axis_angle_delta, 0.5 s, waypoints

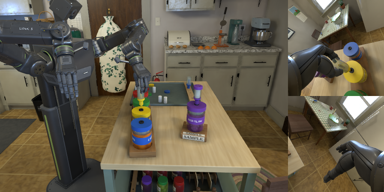R 478 -310 1184, 0 0 -100, 79 -62 0, 81, tips 13 -10 103, 18 89 104, 3 90 105, -11 90 102, -24 88 86. L 556 -15 1096, 1 0 -100, -90 43 -1, 26, tips 12 -18 104, 20 -57 106, 5 -57 105, -8 -36 47, -18 -35 43. Base. Camera 1059 -750 1447, -51 77 -39, 84 54 -2

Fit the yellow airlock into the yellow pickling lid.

right position: 0.0 0.1 0.1; rotation: -0.92 -0.37 0.10 0.1
left position: 0.0 -0.1 -0.4; rotation: -0.44 0.58 -0.69 0.7; gripper: 1.2; thumb: 0.2 -2.1 -0.6; index: -0.2 1.2 -0.4; middle: 0.0 0.9 -0.3; ring: 0.0 0.0 0.0; little: 0.1 0.1 0.0
base: 0.0 0.0 0.0
